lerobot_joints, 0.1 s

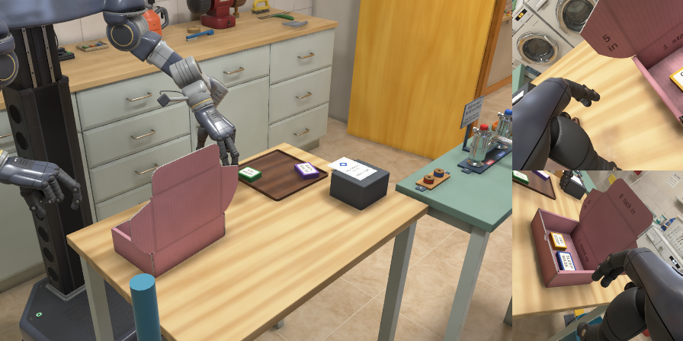R joints 82 45 -56 104 84 -87 -42, 437 -302 163, 18 19 -97, 67 70 26, 57, tips 15 10 124, 24 83 125, 6 82 125, -10 40 66, -21 39 60. L joints 32 53 -66 105 28 -93 45, 511 102 128, -3 0 -100, -100 6 3, 94, tips 15 8 124, 24 -101 126, 6 -102 125, -10 -40 66, -21 -39 59. Torso joints 559. Base. Camera 1305 -756 741, -53 70 -48, 79 61 1
{"right_j1.pos": 82.1, "right_j2.pos": 44.6, "right_j3.pos": -55.9, "right_j4.pos": 103.9, "right_j5.pos": 83.6, "right_j6.pos": -87.2, "right_j7.pos": -42.1, "right_grip.pos": 60, "right_thumb_x.pos": 15.3, "right_thumb_y.pos": 10.4, "right_thumb_z.pos": 124.1, "right_index_x.pos": 23.7, "right_index_y.pos": 82.9, "right_index_z.pos": 125.2, "right_middle_x.pos": 6.1, "right_middle_y.pos": 82.5, "right_middle_z.pos": 124.9, "right_ring_x.pos": -10.0, "right_ring_y.pos": 40.0, "right_ring_z.pos": 66.2, "right_little_x.pos": -21.5, "right_little_y.pos": 39.2, "right_little_z.pos": 60.1, "left_j1.pos": 32.0, "left_j2.pos": 52.7, "left_j3.pos": -66.4, "left_j4.pos": 104.7, "left_j5.pos": 27.6, "left_j6.pos": -93.5, "left_j7.pos": 44.9, "left_grip.pos": 98, "left_thumb_x.pos": 15.4, "left_thumb_y.pos": 7.8, "left_thumb_z.pos": 124.0, "left_index_x.pos": 23.7, "left_index_y.pos": -101.3, "left_index_z.pos": 125.8, "left_middle_x.pos": 6.4, "left_middle_y.pos": -101.6, "left_middle_z.pos": 125.0, "left_ring_x.pos": -9.7, "left_ring_y.pos": -40.0, "left_ring_z.pos": 65.7, "left_little_x.pos": -21.0, "left_little_y.pos": -39.5, "left_little_z.pos": 59.1, "t1.pos": 558.7, "forward.pos": 0.0, "left.pos": 0.0, "turn_left.pos": 0.0}

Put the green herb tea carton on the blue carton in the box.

{"right_j1.pos": 82.1, "right_j2.pos": 44.5, "right_j3.pos": -56.0, "right_j4.pos": 103.9, "right_j5.pos": 83.6, "right_j6.pos": -87.1, "right_j7.pos": -42.2, "right_grip.pos": 59, "right_thumb_x.pos": 15.4, "right_thumb_y.pos": 10.5, "right_thumb_z.pos": 124.1, "right_index_x.pos": 23.8, "right_index_y.pos": 83.6, "right_index_z.pos": 125.2, "right_middle_x.pos": 6.6, "right_middle_y.pos": 82.8, "right_middle_z.pos": 125.0, "right_ring_x.pos": -10.0, "right_ring_y.pos": 40.0, "right_ring_z.pos": 66.5, "right_little_x.pos": -21.2, "right_little_y.pos": 39.2, "right_little_z.pos": 60.3, "left_j1.pos": 42.2, "left_j2.pos": 51.1, "left_j3.pos": -67.5, "left_j4.pos": 107.3, "left_j5.pos": 30.2, "left_j6.pos": -91.1, "left_j7.pos": 38.5, "left_grip.pos": 98, "left_thumb_x.pos": 15.3, "left_thumb_y.pos": 8.5, "left_thumb_z.pos": 124.0, "left_index_x.pos": 23.6, "left_index_y.pos": -101.2, "left_index_z.pos": 125.8, "left_middle_x.pos": 6.4, "left_middle_y.pos": -101.4, "left_middle_z.pos": 125.1, "left_ring_x.pos": -9.8, "left_ring_y.pos": -39.9, "left_ring_z.pos": 65.6, "left_little_x.pos": -20.7, "left_little_y.pos": -39.5, "left_little_z.pos": 59.3, "t1.pos": 559.1, "forward.pos": 0.0, "left.pos": -0.1, "turn_left.pos": 0.0}
